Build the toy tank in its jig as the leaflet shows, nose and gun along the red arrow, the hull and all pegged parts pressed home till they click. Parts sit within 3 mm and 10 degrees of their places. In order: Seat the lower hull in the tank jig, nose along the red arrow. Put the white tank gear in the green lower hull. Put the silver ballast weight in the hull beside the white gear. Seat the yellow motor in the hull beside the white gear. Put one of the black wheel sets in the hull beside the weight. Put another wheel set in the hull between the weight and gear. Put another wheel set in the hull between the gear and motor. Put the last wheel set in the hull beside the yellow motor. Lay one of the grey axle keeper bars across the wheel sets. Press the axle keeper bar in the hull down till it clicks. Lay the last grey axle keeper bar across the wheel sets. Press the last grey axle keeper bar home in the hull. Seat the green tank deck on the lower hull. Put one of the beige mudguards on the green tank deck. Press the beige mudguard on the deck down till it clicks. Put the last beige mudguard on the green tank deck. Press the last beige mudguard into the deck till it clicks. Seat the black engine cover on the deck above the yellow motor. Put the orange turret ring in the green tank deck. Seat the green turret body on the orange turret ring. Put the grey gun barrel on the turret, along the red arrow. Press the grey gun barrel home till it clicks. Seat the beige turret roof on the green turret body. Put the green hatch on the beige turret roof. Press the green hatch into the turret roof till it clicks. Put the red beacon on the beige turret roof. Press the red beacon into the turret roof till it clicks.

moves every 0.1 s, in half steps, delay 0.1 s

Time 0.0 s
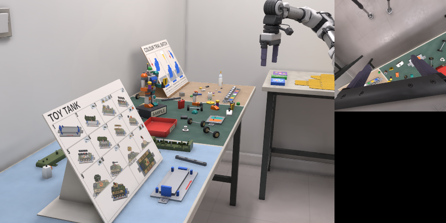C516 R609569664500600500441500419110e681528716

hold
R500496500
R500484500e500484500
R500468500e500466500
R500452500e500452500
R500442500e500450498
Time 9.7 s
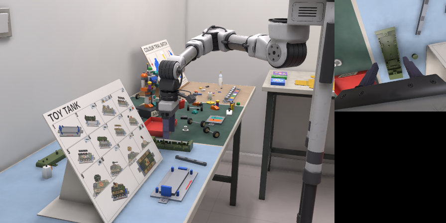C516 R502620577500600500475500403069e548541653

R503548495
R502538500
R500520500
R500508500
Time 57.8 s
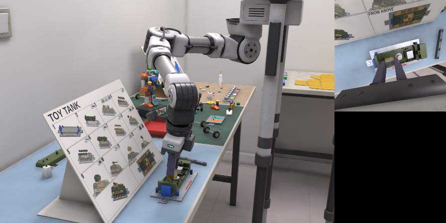C516 R503616496489597522531483593023e492535570

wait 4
R500510500502500500500
R498520500
R498524500
R500520500
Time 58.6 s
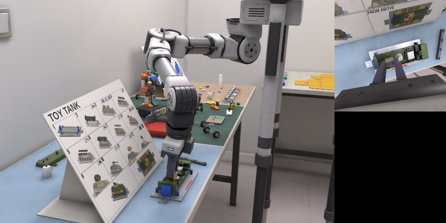C516 R503619497489597523531482593023e492536569

R500514500
R500510498
R500508498
R500510500
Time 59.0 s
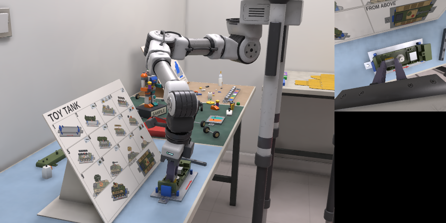C516 R503621496489597523531482593023e492538569

hold
hold
R500508500
R500512500
R500516500
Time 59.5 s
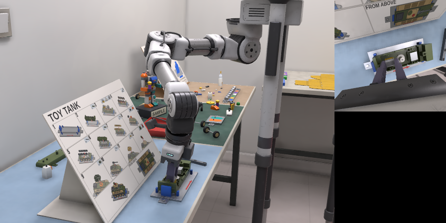C516 R503622496489597523531482593023e493539569

R500520500
hold
hold
R500510500
R500500500
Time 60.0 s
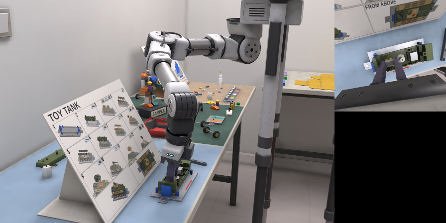C516 R503622496489597522532482593023e493539568

R500496500
R500494500
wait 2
R500494500502500500510
R500494500502500500503
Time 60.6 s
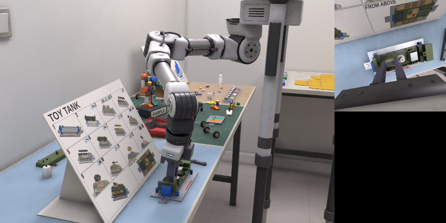C516 R503622497489597522531482593023e492539569

R500490500
R500482500
R499468492
R505450491
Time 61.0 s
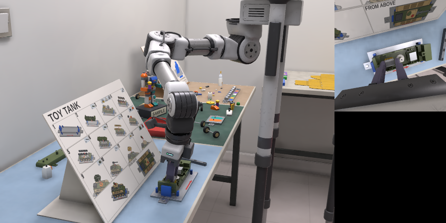C516 R503621497489597523531481593026e492538569

R504434499498496498540
R500436516500494498540
R489438548499490496540
R482446583499486496540
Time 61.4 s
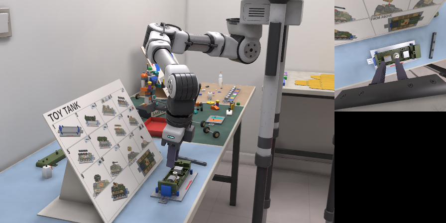C516 R503608498489597522529482594026e492532571

R472456613499482494540
R465462626499482494540
R464464630499480494534
R464462632501480494500e482474642
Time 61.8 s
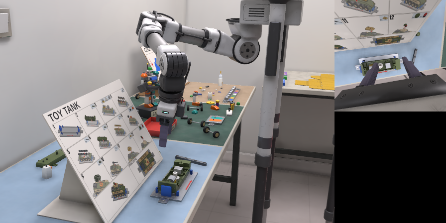C516 R498600516490597520518482597066e485524591

R466460632501480494500
R466462632501480494500
R464462632499480494500
R464462632499480494500
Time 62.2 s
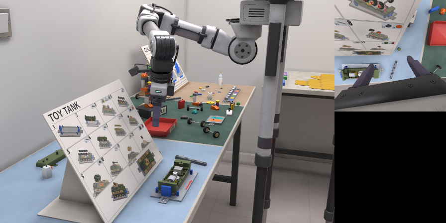C516 R491591545491598518502482598090e483518620

R464460632499480494500
R466460630499478494500
R466460630499478494500
R466462630499480496500
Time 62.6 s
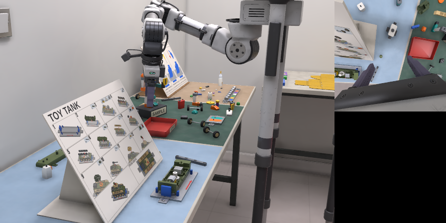C516 R484583571493599515487484598090e491515649

R466462630499480496500e575510619
R466462630499480496500e580514608
R466460630499480494500e583518597
R466460630499480496500
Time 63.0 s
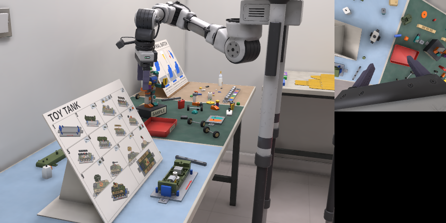C516 R477576597493599513473486595090e506517674

R466460630499480496500
R466460630499478496500
R466460630499478496500e576506550
R466460630497478496500e578484537
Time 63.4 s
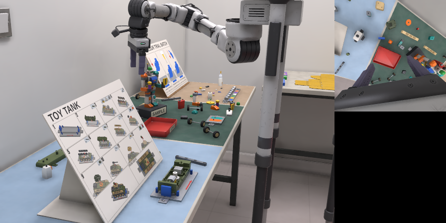C516 R470567623495599511460488591090e523520689

R466462630497480496500e569484529
R466460630498480498500
R468466630498478498500e545498518
R473476633499478496500e544484512
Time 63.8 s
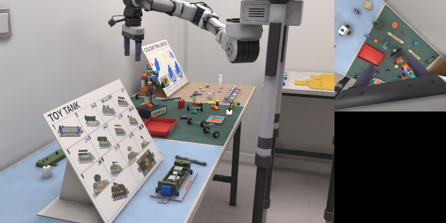C516 R463560649496600508447491584090e536519696

R481496634499478496500e540494512
R489518635498478498500e537518517
R497544632498478498500
R506564624498480498500
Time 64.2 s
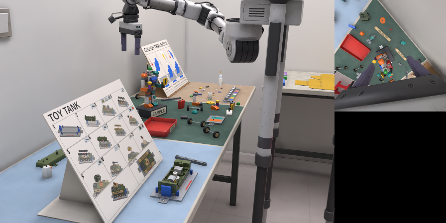C516 R459560676497600505435494576090e545519699

R512576615500482498500
R518584611500482498500
R520586610500482498500
R519588608498482498500
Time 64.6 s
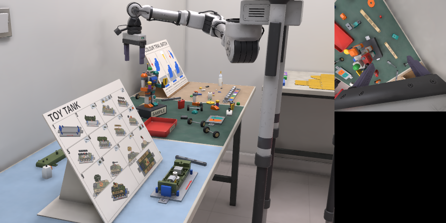C516 R462575699499600504425496566090e551528703

R519588608498484500500
R518588609498484500500
R520588610498484498500
R517586607498482498500
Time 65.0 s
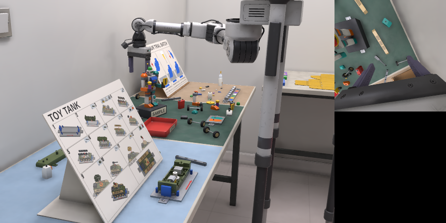C516 R465593721499600501418498557090e555538705

R516582595500484500500
R513574575500488500500
R509564551500492500500
R502552528
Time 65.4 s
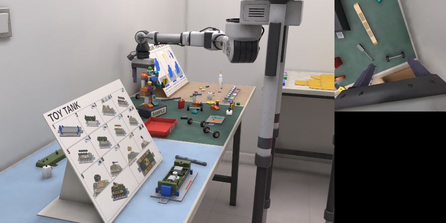C516 R469609738500600500413500549090e553547705

R500540512
R499524504
R500512500
hold
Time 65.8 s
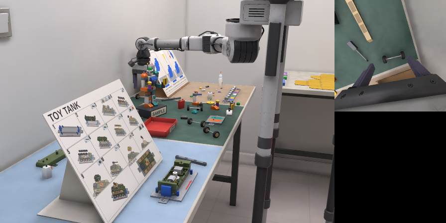C516 R469616741500600500412500548090e552551704

hold
R500500500
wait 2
R497512507500498500500
R493526511500496500500
R492544513
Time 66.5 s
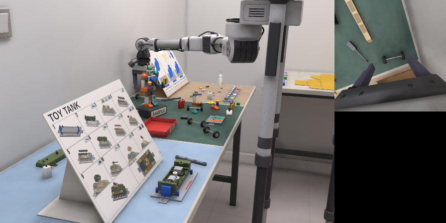C516 R468617741500600500412500548090e551551704

R492554513500498500500
R495550509
R499538504
R500520500
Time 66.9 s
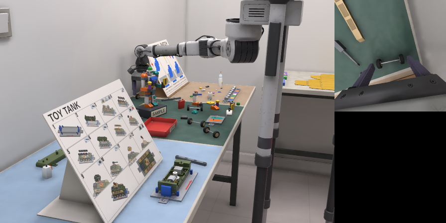C516 R467627743500600500411500546090e547556703

hold
hold
R500498500500498500480
R500500500
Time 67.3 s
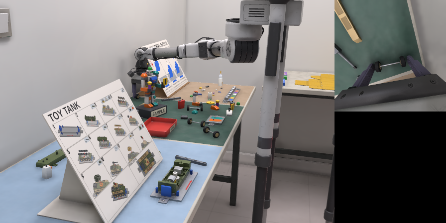C516 R467629743500600500411500546090e547557703

R500500500500500500500
hold
hold
hold
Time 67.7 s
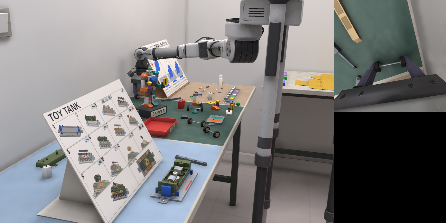C516 R467629743500600500411500546073e547557703

R500500500500500500495
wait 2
R500484500
R500464500
R500432498
R499408492
R497386476
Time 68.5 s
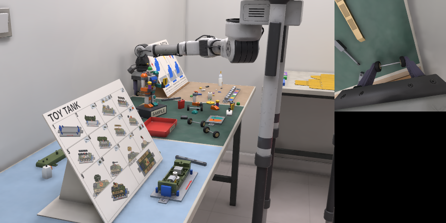C516 R467623743500600500411500546073e548554703

R496380456
R494384432
R494392416e519456503
R493398408e514456500
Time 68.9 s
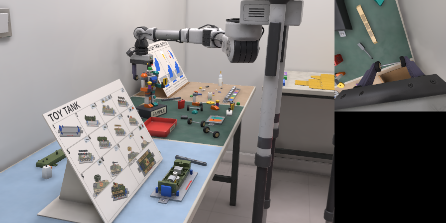C516 R466600735500600500411499546073e552542704

R491400406e506452497
R492402404e499448494
R492400404e495450493
R493404406e492442489
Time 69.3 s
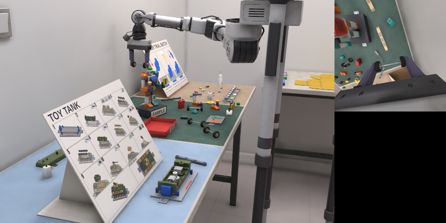C516 R465580717500600501411499546073e554533704

R491406410e494426483
R493420422e491432481
R495434436e490452483
R495454454e488472490
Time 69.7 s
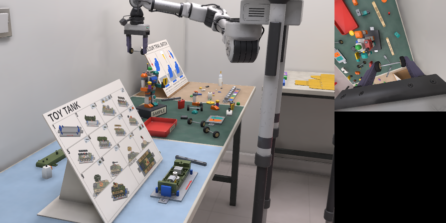C516 R464561700500600501411499546073e553520701

R497466468
R497478480500498500500
R498488488
R499496494
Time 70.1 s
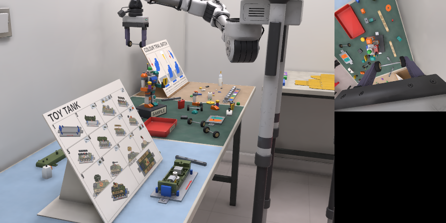C516 R463553692500600500411500546073e552515699

R500498498
hold
hold
hold
B497501500
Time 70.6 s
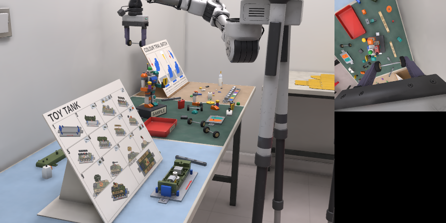C516 R463553692500600500411500546073e551515699

B488502500
B475505500
B461507500
B449509500
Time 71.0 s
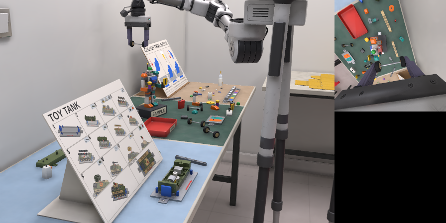C516 R468553689500600500411500546073e555515697

B440511500
B435512500
B433512500
B433512500
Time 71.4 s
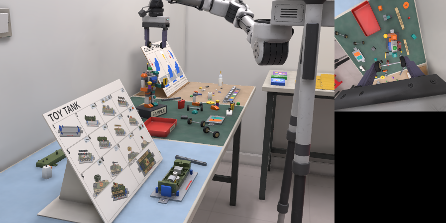C516 R489553676500600500411500546073e575515685

B437512500
B443511500
B453509500
B464506500
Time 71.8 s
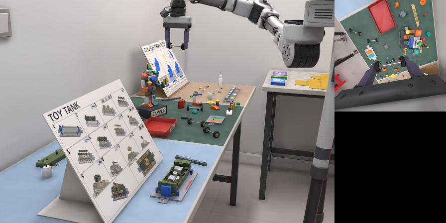C516 R511553663500600500411499546073e597515672

B477504500
hold
hold
hold
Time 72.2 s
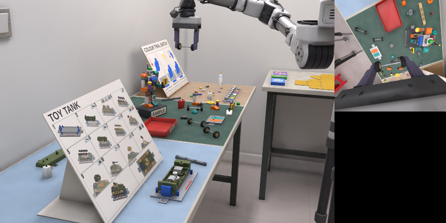C516 R519553659499600500411499546073e607515666

hold
hold
hold
hold
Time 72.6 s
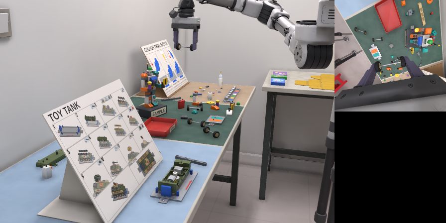C516 R518553659500600500411500546073e606515667

hold
hold
R500506484
R497514464
R494526430500498500500
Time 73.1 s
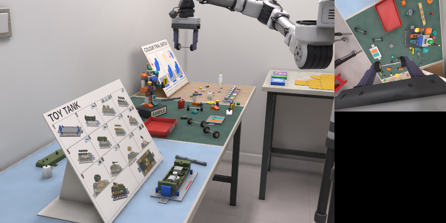C516 R518553659500600500411500546073e606515667

R492536404500496500500
R491546382500494500500
R492552372
R491552366498496498500
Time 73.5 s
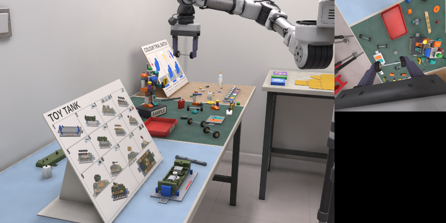C516 R517560641500600501410499544073e603516666

R491552366498496498500
R489552364500496500500
R491552364500496500500
R491550364500494500500
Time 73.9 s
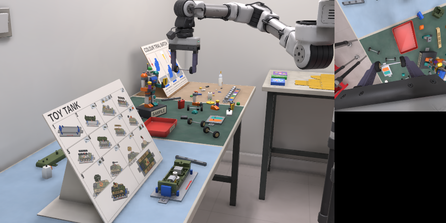C516 R515570614500600500409500541073e591518663

R491552366498494500500
R489552366
R489552366498496500500
R491552364500496500500
